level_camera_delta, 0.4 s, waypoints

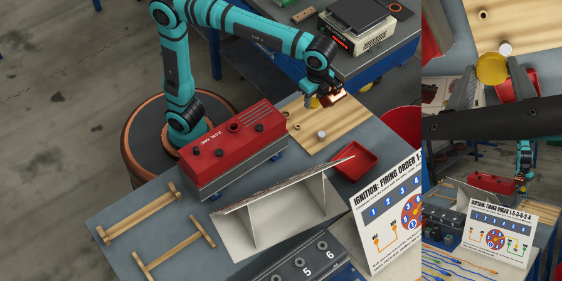R 247 1356 1115, -1 100 0, 81 1 58, 40. Camera 1553, -6 81 58, 100 7 0

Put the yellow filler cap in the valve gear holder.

R582564526500499499490
